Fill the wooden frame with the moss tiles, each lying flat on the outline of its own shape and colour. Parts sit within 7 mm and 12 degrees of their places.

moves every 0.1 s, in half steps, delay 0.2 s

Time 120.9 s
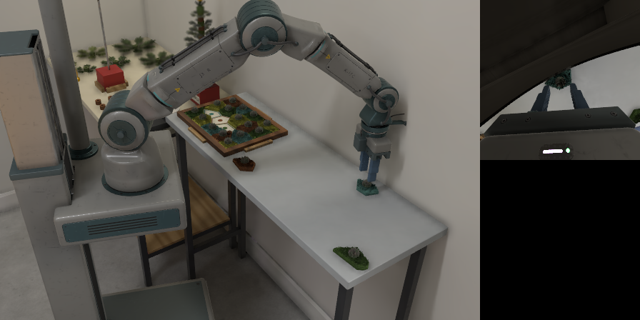C533 R582696529500600500522500402040e510589513

R504544502
R502530500
R500514500
R500506500500500500478
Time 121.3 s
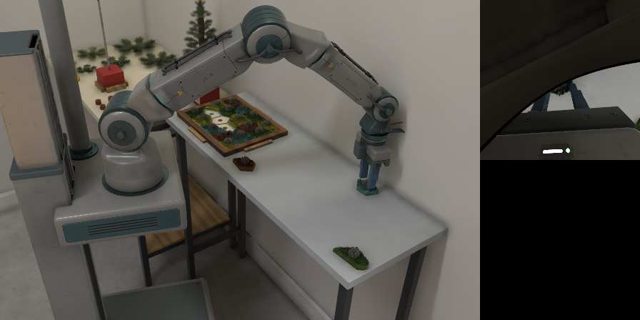C533 R583702529500600500522500402040e512592512

hold
hold
hold
R500496500
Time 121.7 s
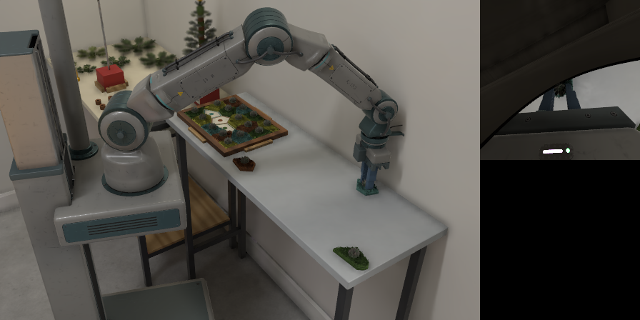C533 R583704529500600500522500402021e513594512

R500484500
R498470502
R491448509
R478438520
R454444542500498500500
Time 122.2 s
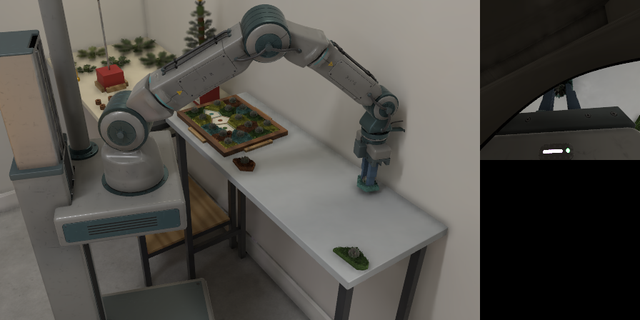C533 R583700529500600500522500402021e512592512

R429466565500496500500
R411486582500494500500
R402496591500492500500
R398500593500492502500
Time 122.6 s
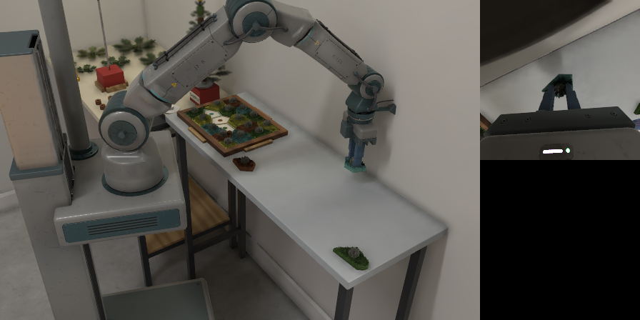C533 R573690539500600500523500403021e505582515

R398500593500492502500
R398500593500492502500
R398500595500492500500
R398500595500492500500
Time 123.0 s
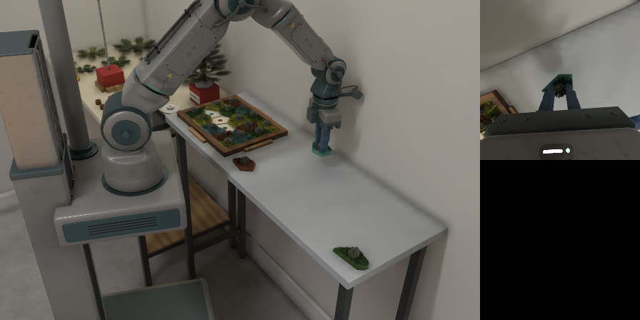C533 R552690558500600500529500404021e495574525

R398500595500492500500
R398500593500492502500
R398500593500492502500
R400500593502492500500
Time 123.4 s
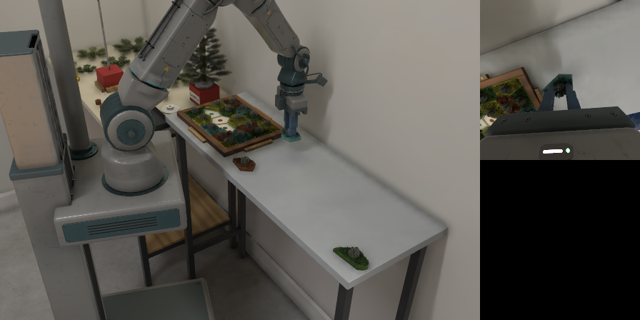C533 R535690575500600500533500406021e487569535

R400500595502492500500
R398498595500492500500
R398500593500492502500e470504549
R398500593500492500500e470508549
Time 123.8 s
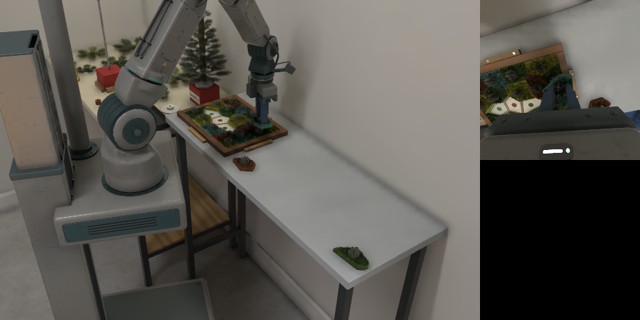C533 R512690597500600500539500408021e479567545

R400500593502492500500
R400500593500492500500
R402500589500492502500
R417502578
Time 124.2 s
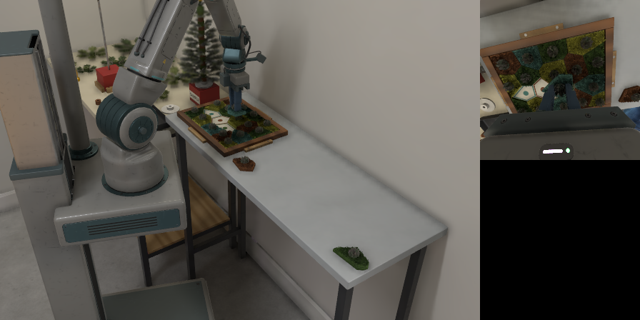C533 R492690616500600500544500410021e473569555

R431508562
R458512542502498500500
R476516522
R493510509
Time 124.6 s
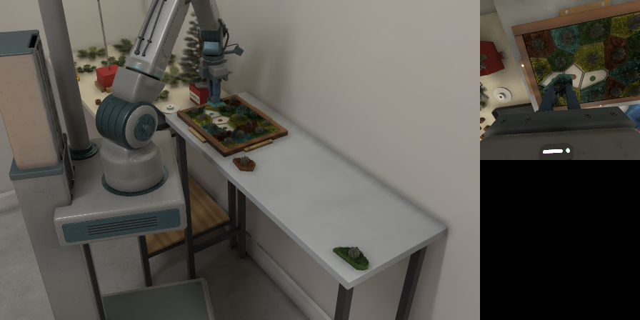C533 R476691631499600500547500412021e467572566

hold
R500500500
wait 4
R500500498
hold
R500498498
hold
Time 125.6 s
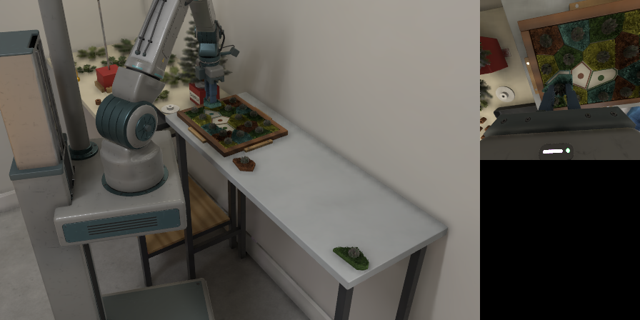C533 R474693633499600500548501412021e466574568

hold
hold
R500516498
R500532498500502500500
R500540500
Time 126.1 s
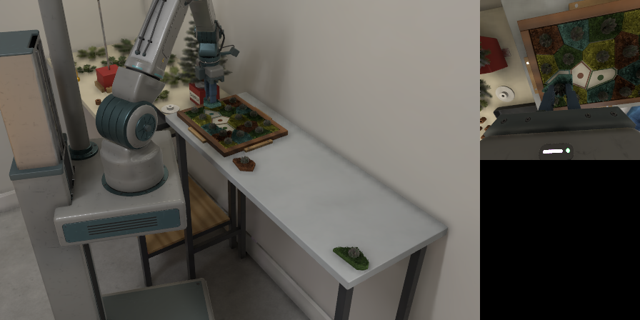C533 R474693633499600500548501412021e466574568

R500532502
R500526500
R500520500
hold
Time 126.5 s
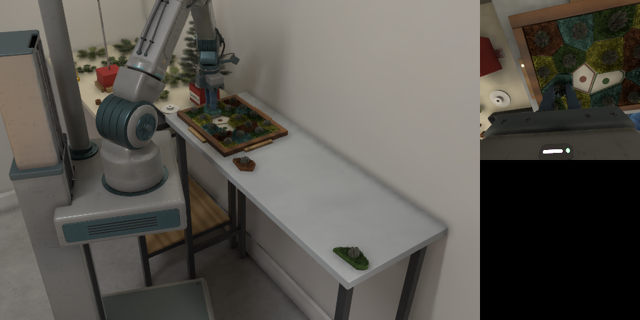C533 R474700632499600500547500412021e467577572

hold
R500500500
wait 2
R500498500500500500510
R500496500500500500509
R500484500
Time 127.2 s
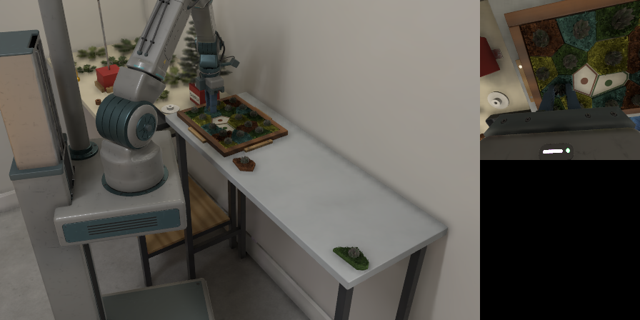C533 R474702632500600500547500412021e467578573

R502472496
R505460486
R511456467500502500510
R524466436500508500500
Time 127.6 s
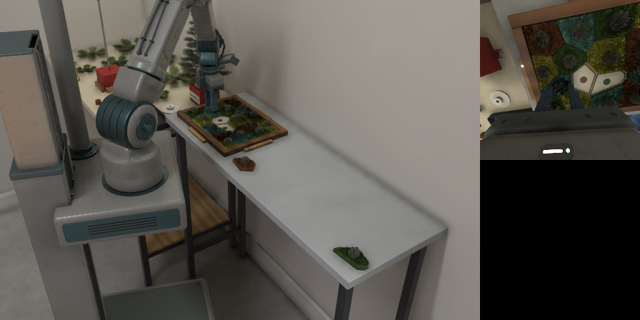C533 R474699632500600500547500412030e467577571

R538482406498514500500
R546494385498522500500
R547500375500526500500
R549500371500528500500
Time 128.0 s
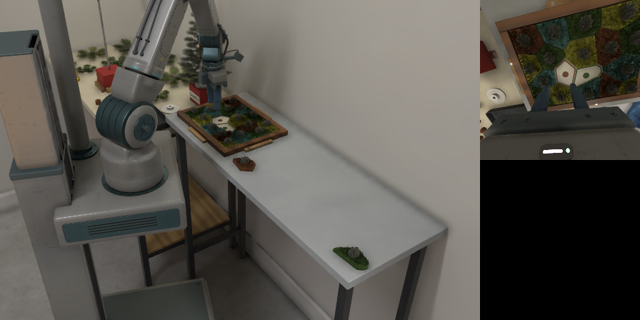C533 R478693621500600500543500410040e466569562

R549500371500528500500
R549500373498528500500
R547500373498528500500
R547500375498526500500
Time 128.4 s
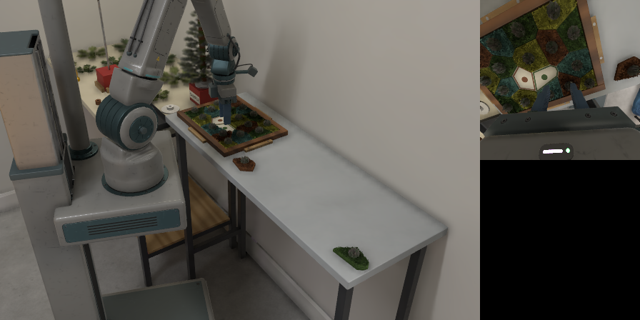C533 R488693595500600501525501403040e466562548

R546500381500524500500
R541504396500518500500
R533508417498512500500
R521514446
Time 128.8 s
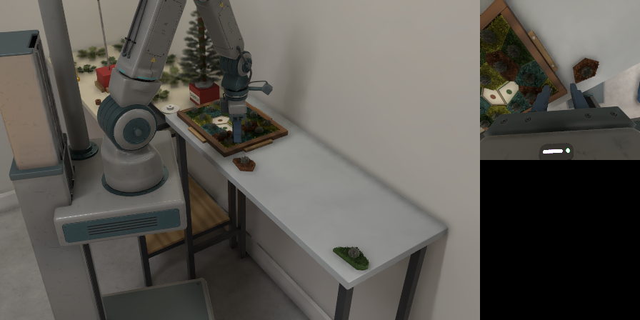C533 R496693573500600500509500400040e467558536

R511516471
hold
R502504498
hold
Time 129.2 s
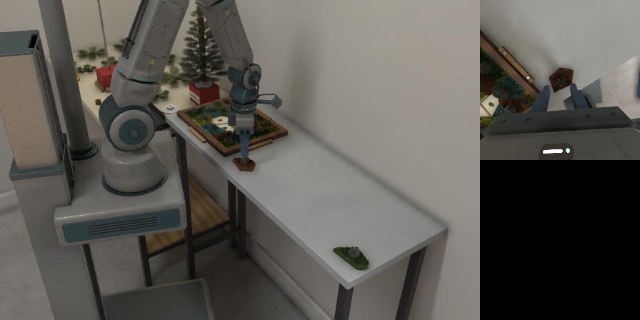C533 R501695558499600500501500400040e469558532

R500500500
hold
R500510500
R500530500502502500500
R500542500
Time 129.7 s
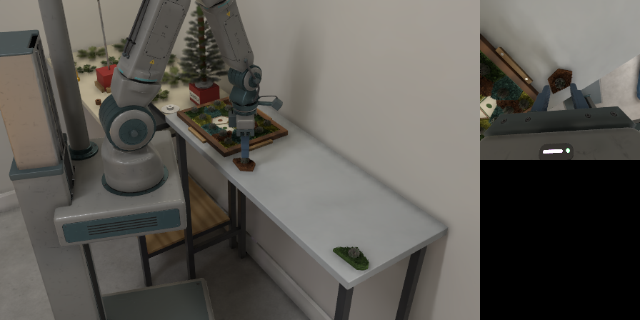C533 R501696557500600499501499400040e470559532

R500536500
R498522500
hold
R500502498500500498478
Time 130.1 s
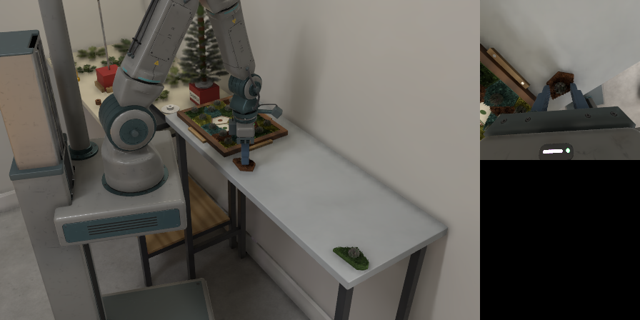C533 R502702557500600500501500400040e475562535

hold
hold
hold
R500492500
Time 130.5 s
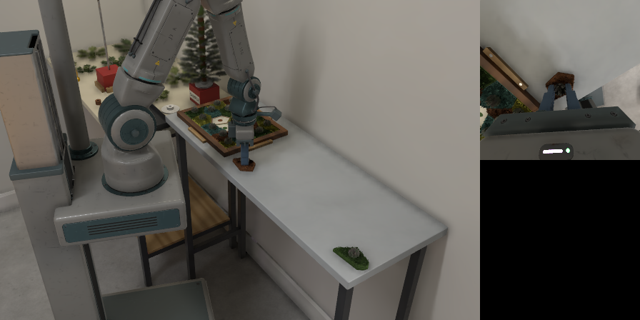C533 R501703557500600500501500400021e476563536

R500480500
R499462506500498500500e475480472
R495444514e461474467
R489440535500488502500e456474478
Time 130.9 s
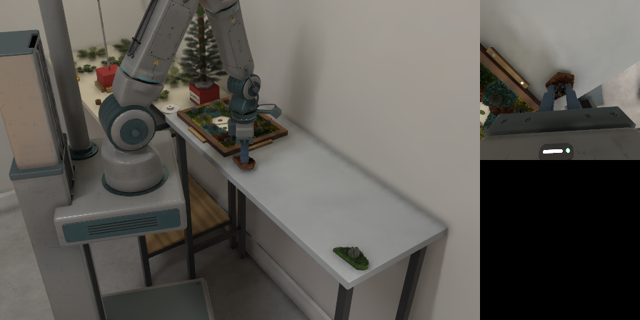C533 R501702557500600500501500400021e474562535

R478452564500472502500e464486501
R472474589500452500500e486500521
R467490601500434500500
R465498606500424500500
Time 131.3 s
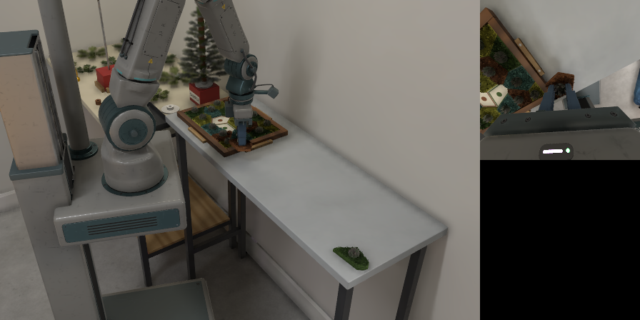C533 R498690567500600500514500401021e467557531

R465500608500420500500
R467500605500420500500
R467500605500420500500
R465500606500420500500
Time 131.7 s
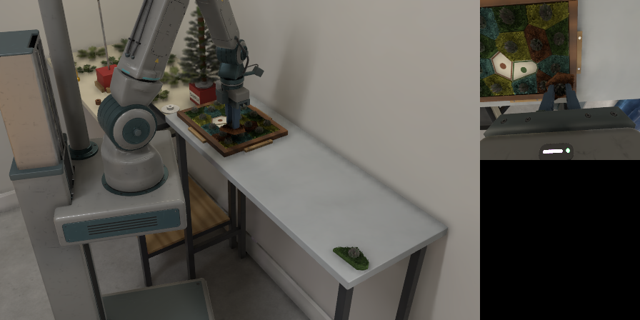C533 R493690585500600500556500417021e468560539

R465500608500422500500
R467502599502434502500
R472508587502454502500
R480512564502474500500
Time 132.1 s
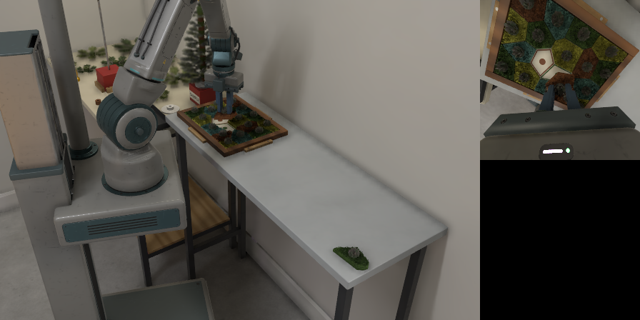C533 R485690609500600500594500466021e473566549

R487516539500488500500
R493514517
R498508504
hold
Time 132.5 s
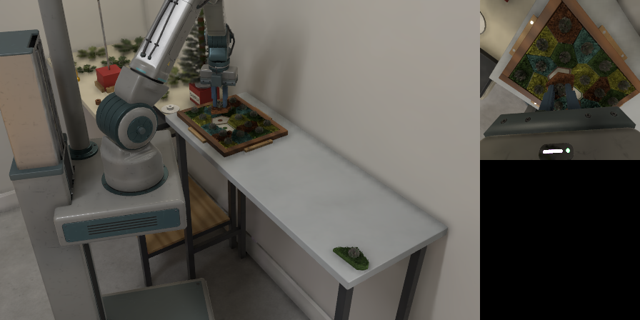C533 R482692621499600500598501483021e476572557

hold
hold
R500516500
R500532500502502498500
R500538500
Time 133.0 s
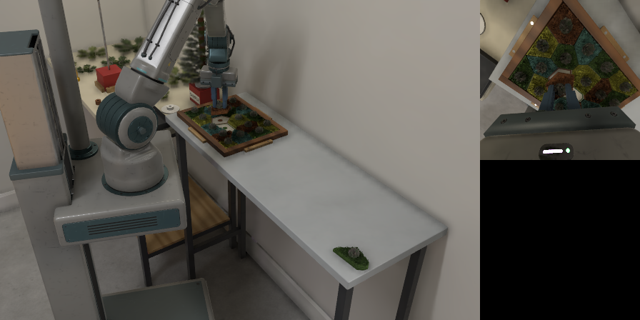C533 R482693621499600500598501482021e477573558

R500532498500500500500
R500526498
R500520500
R500510502
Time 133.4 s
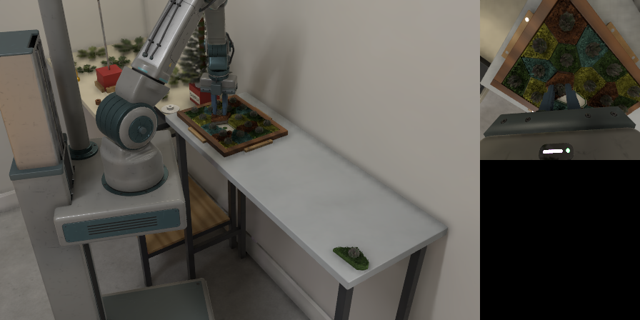C533 R481700621500600500598500482021e477575562

hold
hold
R500500500500500500509
R500496500
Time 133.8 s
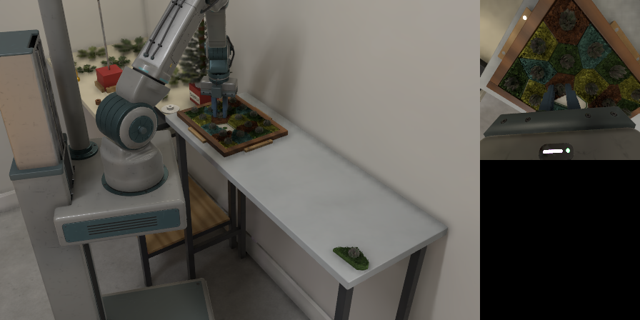C533 R482702621500600500598500482021e478577563

R500486500
R502472496
R509460485
R517456466500502500510
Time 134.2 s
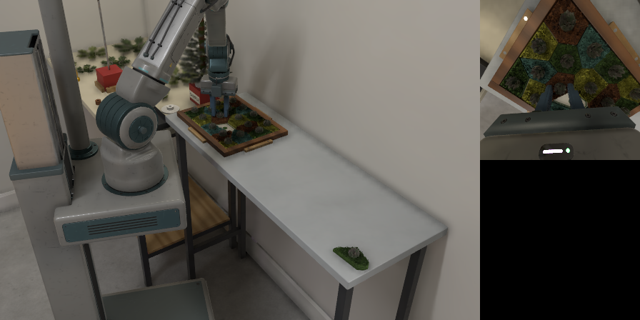C533 R482700622500600500598500482030e478576563

R532468435500506500500
R548482407500510500500
R560494388500514500500
R564498382500516500500e511474425
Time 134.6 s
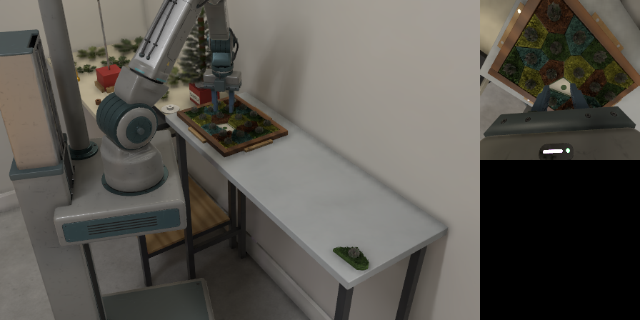C533 R486693612500600501598500479040e477570554

R563500378498518500500
R563500378498518500500
R563500378500518500500
R563500378500518500500
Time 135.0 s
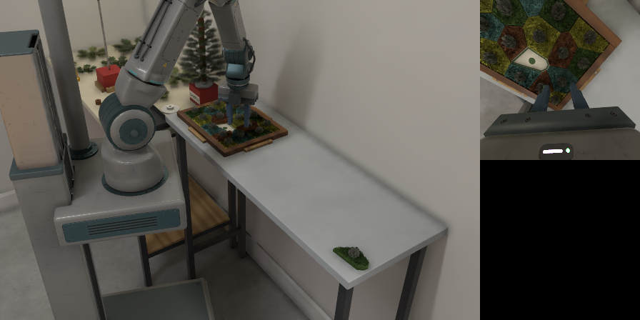C533 R498693589500600500595500468040e478565540

R565500378500518500500
R566500380498518500500
R564500380498518500500
R564500380498518500500
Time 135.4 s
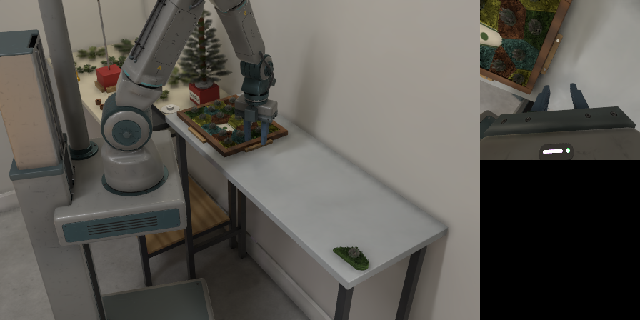C533 R511693564500600501590501457040e479562526

R563500378500518500500
R565500378500518500500
R563500378500518500500
R564498380498518498500
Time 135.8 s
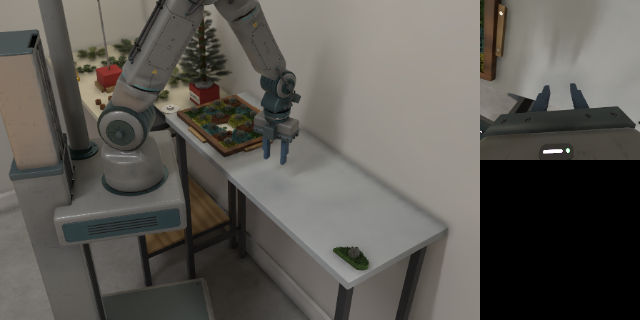C533 R523693539500600501584501446040e480562513

R564500380498518498500e514518436
R564500380500516500500e516522434
R563500378500518500500e519524438
R563498378500518500500
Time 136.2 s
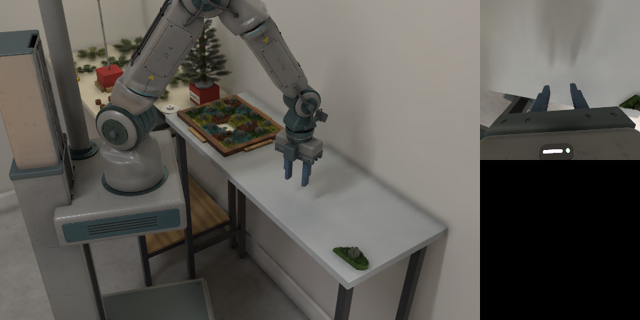C533 R536693515500600500577500436040e483564501

R564500380498518500500
R564500380500518500500
R564500382500516498500
R560500386500516498500
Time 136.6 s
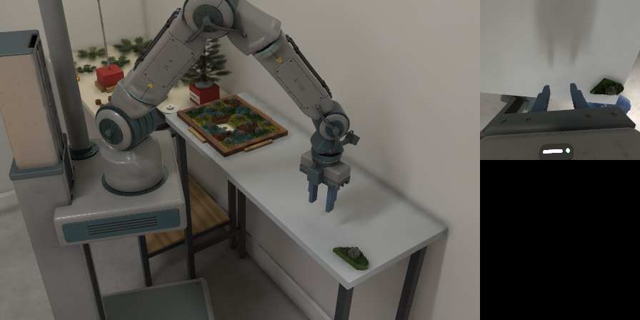C533 R548693490499600500568501427040e486570489

R551504401498512500500
R541508422498508500500
R528514451
R516516473
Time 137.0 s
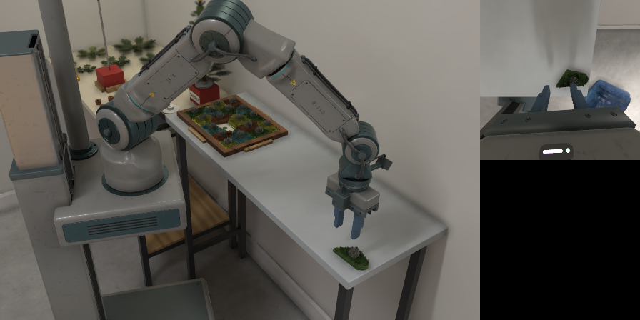C533 R560693468500600501561501420040e491578478

R505512491
R502504498
hold
hold
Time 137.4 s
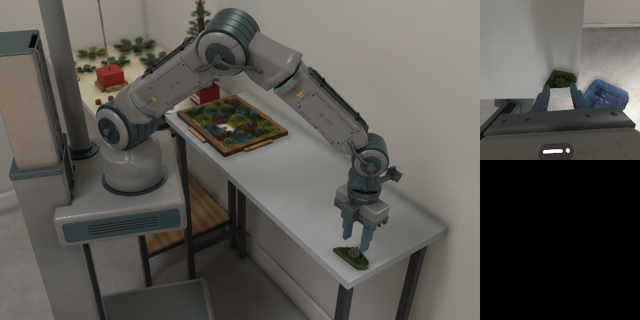C533 R562696463500600500560500420040e494582475

R500520500
R502538500
R502544500
R502530500
R498516500
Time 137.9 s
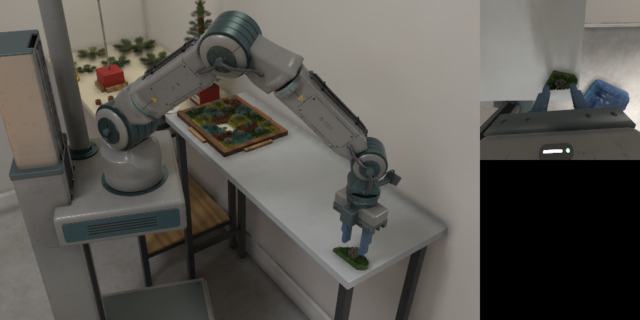C533 R562699463500600500560500420040e495584474

R500506500500502498478
R500500500
R500498500500500500500
hold
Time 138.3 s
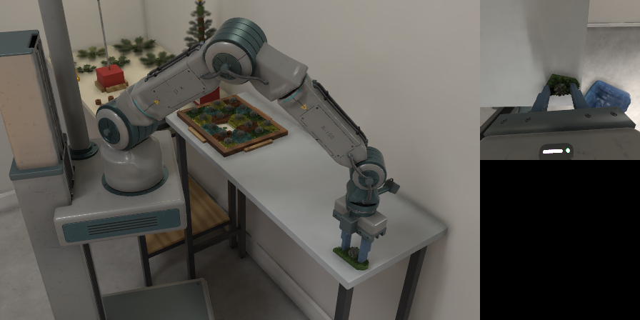C533 R563704463500600500560500420033e497586474

R500498500
R500486500
R498470500
R493448511
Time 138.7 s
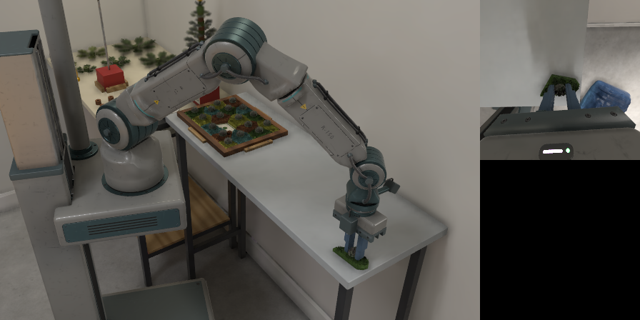C533 R563703463500600500560500420021e497586474

R486436525
R471444557
R455466584500498500500
R441486608500494500500
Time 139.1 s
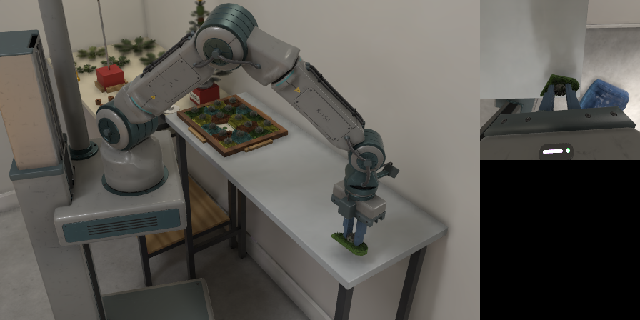C533 R561693466501600500560500420021e493581476

R436496618500494502500e468458549
R433500622500494502500e472462551
R433500622502494502500
R433500622502494500500
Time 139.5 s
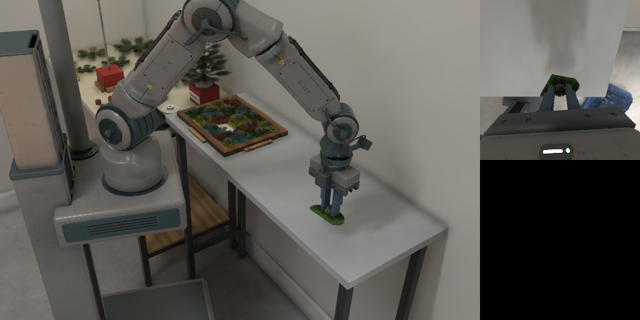C533 R549690488500600500562500422021e486571486

R435500622500494500500
R435500622500494500500
R435500622500494500500
R432500620500494502500
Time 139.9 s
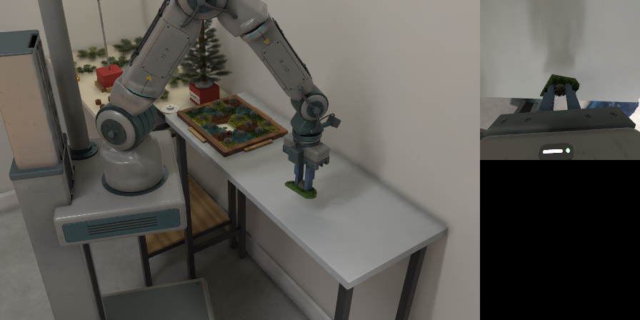C533 R536690513501600500565499424021e482564498

R432500620500494502500
R435500622502494500500
R435500622502494500500
R433500622500494502500
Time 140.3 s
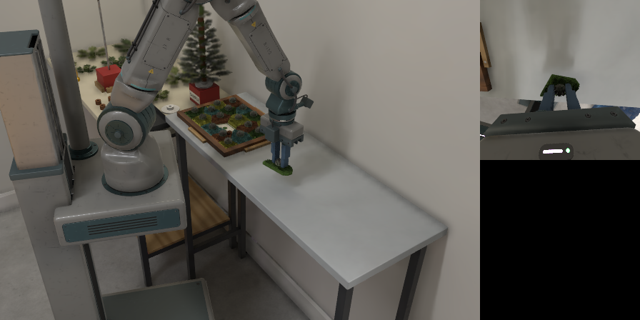C533 R523690538500600500568500427021e478560511

R435500622500494502500
R435500622502494500500
R435500622502494500500
R433500622500494500500
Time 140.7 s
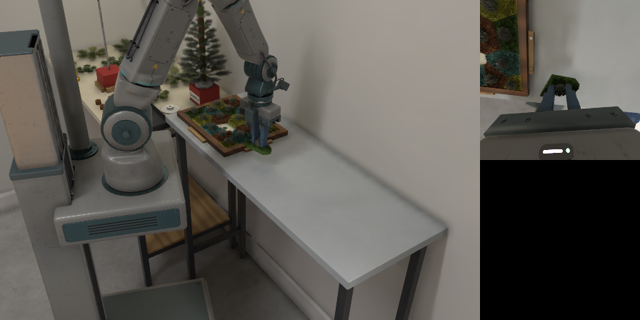C533 R510690562500600500571500430021e475560524

R435500622500494500500
R434500620502494500500
R436500614502494502500
R445504599
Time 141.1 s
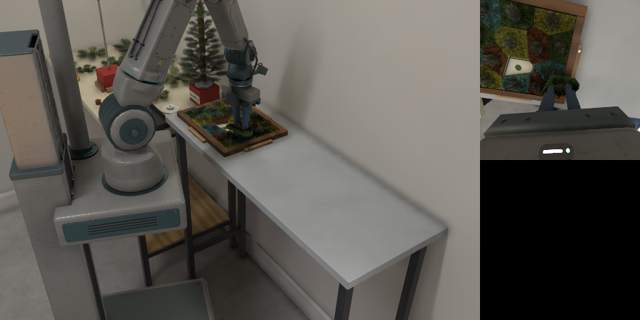C533 R499690584500600500574499433021e473561537

R455508582500496500500e502522548
R473512553
R485514529
R495510510
